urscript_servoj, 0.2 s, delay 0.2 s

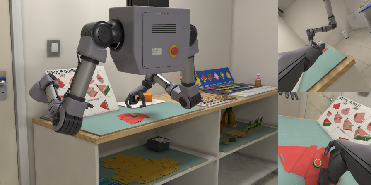R joints 8 21 110 50 -90 -26, 461 -269 857, -13 10 -99, 72 69 -2, 26, tips 16 18 108, 23 75 110, 5 43 74, -11 40 66, -27 38 59. L joints -3 22 122 79 -94 -60, 354 164 877, 0 -34 -94, -1 94 -34, 29, tips 56 -104 74, 30 -143 97, 5 -153 102, -20 -145 98, -44 -122 85. Torso joints 453. Base. Camera -1188 952 1297, 79 -59 -17, -60 -80 0
servoj([0.1314, 0.3651, 1.9279, 0.8676, -1.5708, -0.4544]) # right
rq_move(186) # right
set_thumb([0.016, 0.018, 0.108]) # right
set_index([0.023, 0.075, 0.110]) # right
set_middle([0.005, 0.043, 0.074]) # right
set_ring([-0.011, 0.040, 0.066]) # right
set_little([-0.027, 0.038, 0.059]) # right
servoj([-0.0513, 0.3798, 2.1370, 1.3863, -1.6460, -1.0538]) # left
rq_move(177) # left
set_thumb([0.056, -0.104, 0.074]) # left
set_index([0.030, -0.143, 0.097]) # left
set_middle([0.005, -0.153, 0.102]) # left
set_ring([-0.020, -0.145, 0.098]) # left
set_little([-0.044, -0.122, 0.085]) # left
set_torso([0.453])
set_base([0.000, 0.000, 0.0000])

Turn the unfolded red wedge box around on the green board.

servoj([0.0732, 0.2645, 2.0252, 0.5290, -1.5392, -0.2857]) # right
set_index([0.024, 0.075, 0.110]) # right
set_middle([0.005, -0.154, 0.101]) # left
set_ring([-0.020, -0.144, 0.098]) # left
